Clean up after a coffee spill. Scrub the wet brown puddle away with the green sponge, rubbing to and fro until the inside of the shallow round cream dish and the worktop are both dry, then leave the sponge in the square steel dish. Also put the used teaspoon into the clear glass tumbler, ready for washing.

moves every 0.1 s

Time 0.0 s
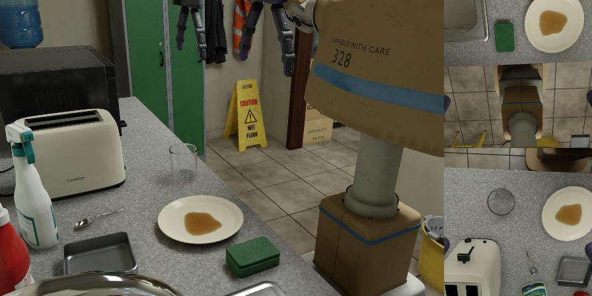C524 R480537488500600500543500410126t500426646i500574647e509465534 L516530419500600500456500590126t500575646i500426647e577457398

R502498499t500501500i500499500 L502499499t500499500i500501500
R501493499499497502500t500512500i500488500 L502502497499501503500t500488500i500512500
R499484499497493505500e512491506 L502506495497502508500
R498475499494489508500t500511499i500489499e520485510 L503510492495502512500t500489500i500511500
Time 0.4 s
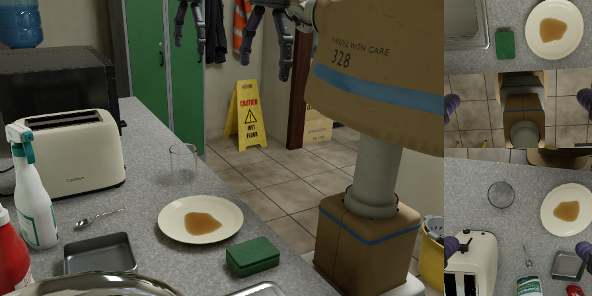C524 R478533487495600496550499413110t500437646i500563647e511463535 L516532417492600497458500591110t500564646i500437647e578456396

R498470499493487509500t500507499i500490499e522486513 L504512490494503515500t500493500i500510500e507495483
R498469498493486509500t500506500i500489500 L503514489493503516500t500494500i500510500
R496469498493486510500t500506500i500488500 L502514488493503517500t500495500i500504500
R495473499494488509500t500506500i500488500 L501514488494504517500t500494500i500504500e505497489
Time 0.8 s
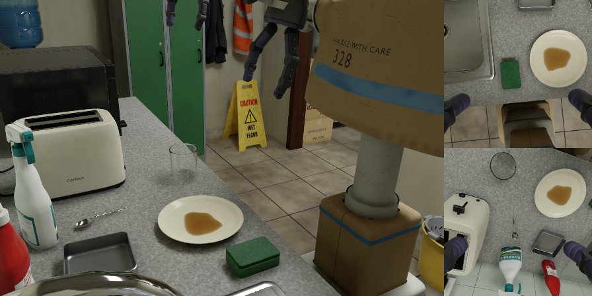C524 R476520487483597484567499426089t500444646i500550647e520458542 L516539412468594488463499593094t500556646i500445647e582453390

R497478499495490507500t500507500i500488500 L502515489493504517500t500500501i500507500e500501489
R499486498497493504500t500507500i500489500 L502516488493503517500t500488501i500526499e498502496
R501494499t500508500i500495500 L501515488493503517500t500499500i500501500
Rt500508500i500496500 L502512490494503514500t500493499i500506500
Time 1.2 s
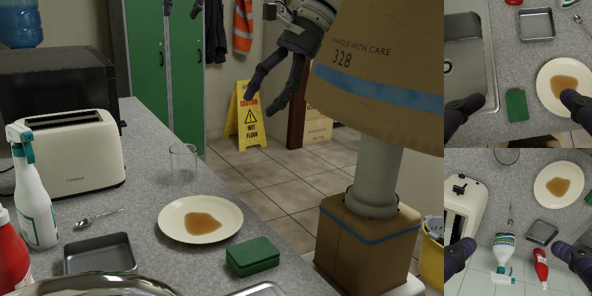C524 R475515486480596478573500432070t500453646i500540647e522458545 L515546407445582482468500595075t500550647i500458647e582453388

Rt500508500 L502508493496503510500t500504499i500487500e493504504
Rt500499500i500494499 L502504496498502506500e493504500
Rt500512499i500477496 L502501498499500503500e496503500
R502498499t500506499i500492499 Le498502501
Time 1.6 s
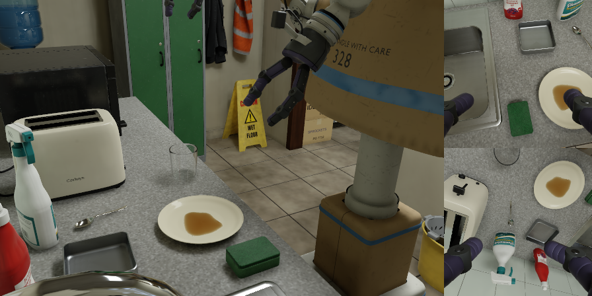C524 R475515486480596479573500432050t500461646i500528645e522458545 L515548406439577481470500595087t500552646i500449647e580454389

Rt500519497i500482496
Rt500497501i500513502
Rt500495501
hold
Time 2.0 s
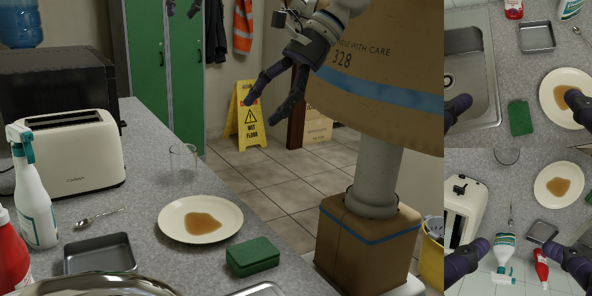C524 R475515486480596479573500432054t500463646i500534646e523458544 L515548406439577480470500595088t500553646i500448647e580454389

R503498499 L503498499
R504497499
hold
hold
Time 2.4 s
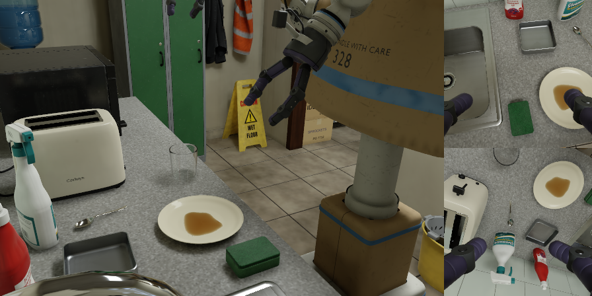C524 R475515486480596479573500432059t500462646i500538647e523458545 L515548406439577480470500595088t500553646i500448647e581454389

R502499499
hold
R502501499 L502501499
R502505499e502503499 L502505499e494510492
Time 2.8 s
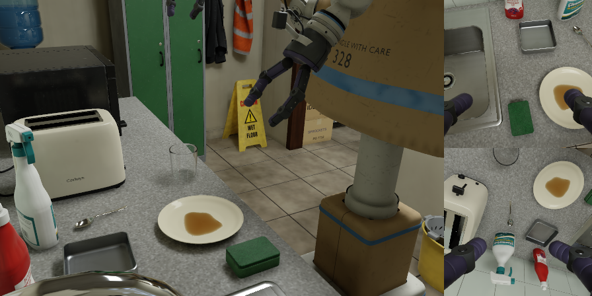C524 R475515486480596478573500432059t500462646i500538647e523458545 L515548406439577480469500595088t500553646i500448647e580454389

R502509500e505508498 L502509500e492518488
R502513499e505513498 L502514500e493523489
R502518499e504516498 L502518499e493526491
R502522500e503519499 L501522499e491528493
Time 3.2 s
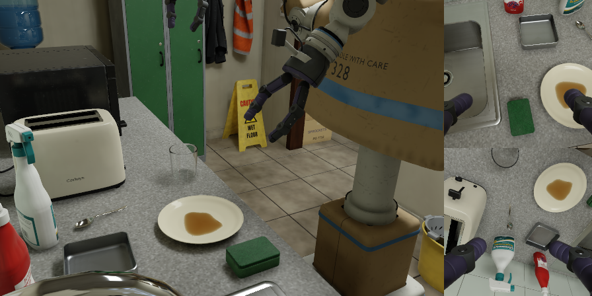C524 R475523486480596479573500432059t500462646i500538647e525463544 L515556406439577480469500595088t500553646i500448647e577464385

R502525500e501521501 L501525500e489530494
R501524500e500520500 L502524500e491528495
R502520499e501519499 L502521500e494525495
R503518499e501519498 L502519500e496524495
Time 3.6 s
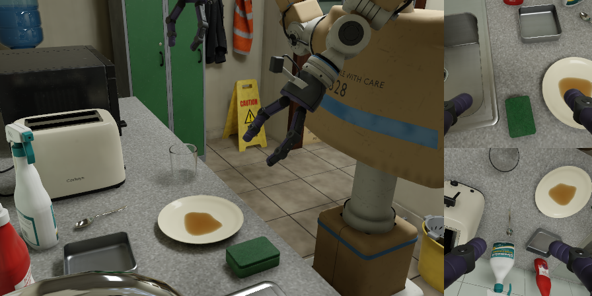C524 R475534486480596479573500432059t500462646i500538647e526472545 L515567406439577481470500595088t500553646i500448647e574476383

R502519499e501520498 L502520499e496525495
R501519500e500520499 L502519499e496525495
R502520500e500520499 L501520500e495525496
R502519500e500520499 L501520500e496525496
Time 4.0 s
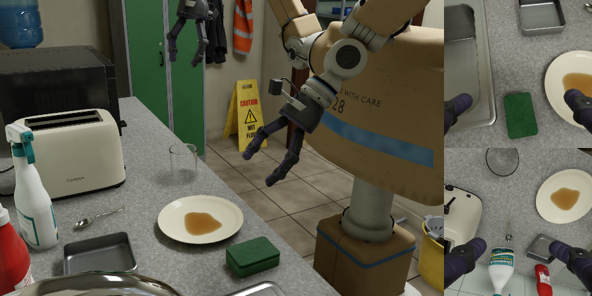C524 R475543486480596479573500432059t500462646i500538647e527481545 L515576406439577480470500595088t500553646i500448647e572487381

R502519499e499520498 L502520500e496524496
R502518499e499520498 L502519499e497524496
R502519499e499521498 L502519499e496525496
R501520500e499521499 L502520500e496525496
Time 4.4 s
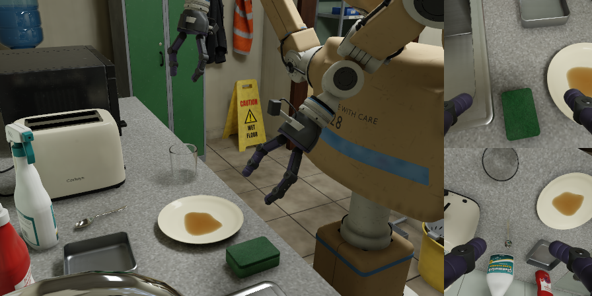C524 R475553486480596479573500432059t500462646i500538647e527490544 L515585406439577480470500595088t500553646i500448647e570497380

R501520500e498521499 L501520500e495525496
R502518499e499520498 L501518500e496523496
R502519499e499520499 L502519499500500500500e496524496
R502519500e499520499 L502520499e496525496
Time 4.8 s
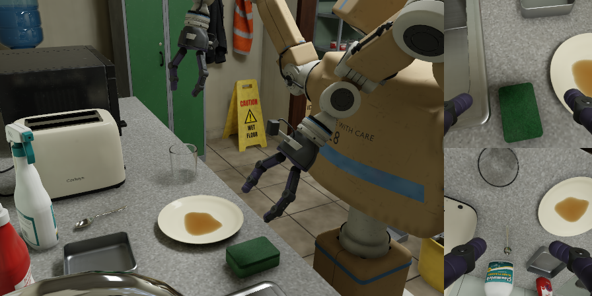C524 R475562486480596479573500432059t500462646i500538647e527499544 L515595406439577481470500595088t500553646i500448647e569508379

R502519500e499520499 L501519500e496525497
R502518500e499520498 L501519500e496525497
R502519499e499520499 L502520500e495526496
R502520499e498521498 L502520500e494527496
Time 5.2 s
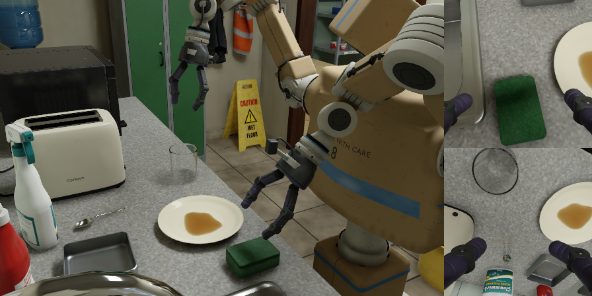C524 R475571486480596479573500432059t500462646i500538647e527508545 L515604406439577481470500595088t500553646i500448647e567519377

R501518500e499520498 L502518499e495525496
R501514500e501518497 L502514499e497523495
R502509500e501515497 L501510500e497520495
R503504499e500509498 L501505500e496514497
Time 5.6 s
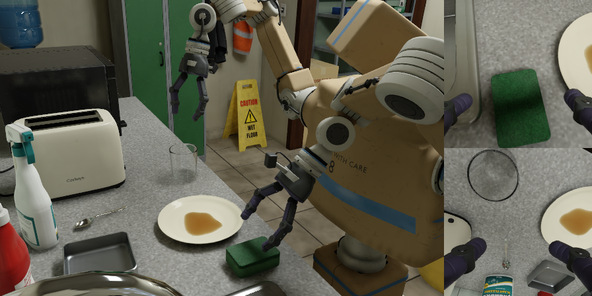C524 R475577486480596478573500432059t500462646i500538647e528516544 L515610406439577481470500595088t500553646i500448647e566529376

Le496508498
hold
hold
hold
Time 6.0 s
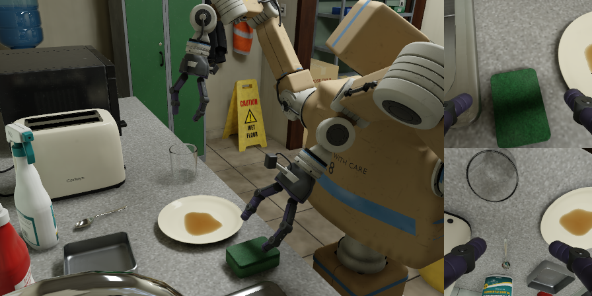C524 R475577486480596479573500432059t500462646i500538647e528517544 L515610406439577481470500595088t500553646i500448647e565530375

L501509499t500498500e498501504
L500519499t500494500i500506500e496502508
R501499500 L499523499i500504500e493504511
L499523499e493505512
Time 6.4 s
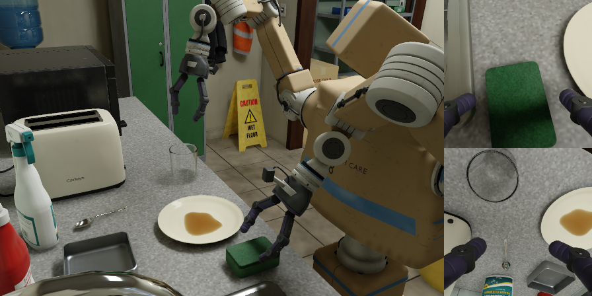C524 R475577486480596479573500432059t500462646i500538647e528517544 L514618406439577480469500595079t500548646i500452647e563531379

L501522499i500503500e494503513
L502517499e496502512
L502509500t500503500i500501500e498501507
Lt500498500i500507500
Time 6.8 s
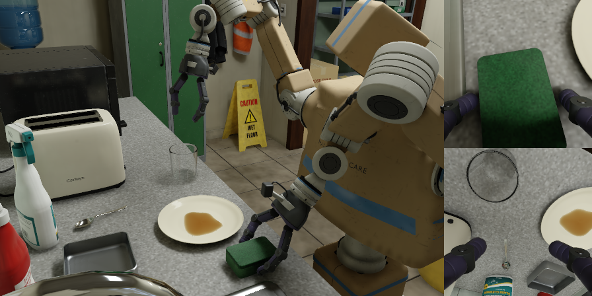C524 R475577486480596479573500432059t500462646i500538647e528517544 L514625406439577480470500595078t500548646i500454647e562532384

Lt500500499i500502500
Lt500496500i500507500
Lt500492500i500508500
Lt500489500i500512500
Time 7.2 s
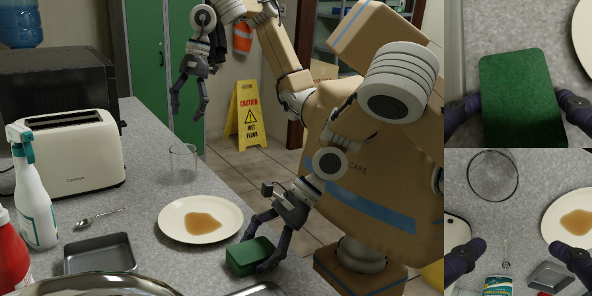C524 R475577486480596479573500432059t500462646i500538647e528517544 L514625405439577481470500595064t500542646i500461647e562531384

Lt500489500i500512500
Lt500488500i500512500
Lt500488500i500506500
Lt500498499i500506499
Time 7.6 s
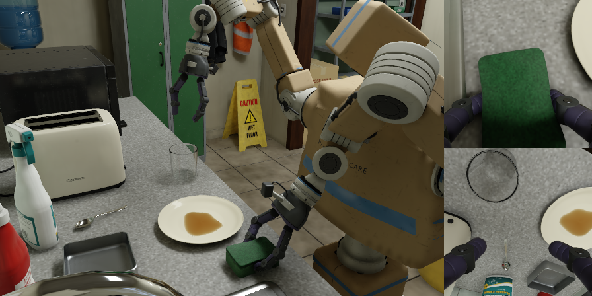C524 R475577486480596479573500432059t500462646i500538647e528517544 L514625406439577481470500595049t500532647i500466648e562531384

L501499499t500496499i500508498
Lt500493498i500514497
hold
hold
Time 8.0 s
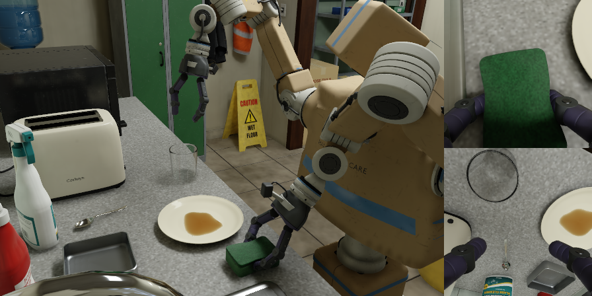C524 R475577486480596479573500432059t500462646i500538647e528517544 L514625405439577481470500595044t500531646i500471647e562532384

hold
hold
L501490500500501501500
L500481502500503501500
L494478509500507500500t500494499
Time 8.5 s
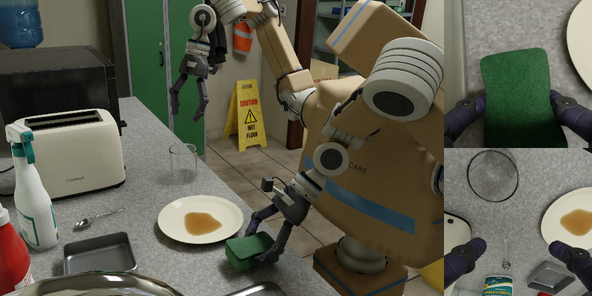C524 R475577486480596479573500432059t500462646i500538647e528517544 L514621406438576482472500596043t500531646i500471647e564529382

L487480517500512500500
L481487523500515500500
L477495527500516500500i500510498
L476499528500517501500
